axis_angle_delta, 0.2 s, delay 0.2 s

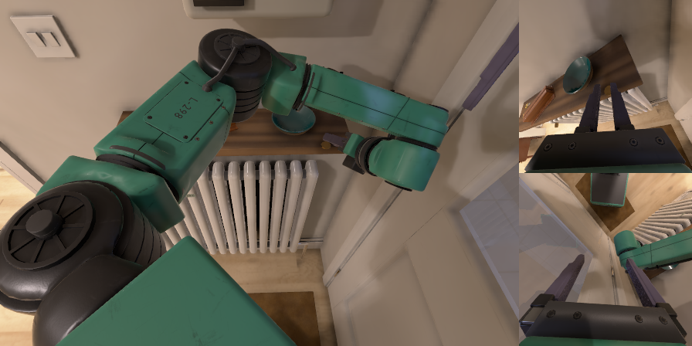R 451 3 1291, 0 0 -100, 0 100 0, 80. L 538 228 1032, 41 71 -56, 54 -69 -48, 18. Camera 108 53 1475, 44 42 -80, 69 -73 0

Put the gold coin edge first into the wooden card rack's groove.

right position: 0.0 0.0 0.0; rotation: 0.69 -0.72 0.00 0.1
left position: -0.5 -0.5 -0.3; rotation: 0.67 0.41 -0.62 17.0; gripper: 2.2
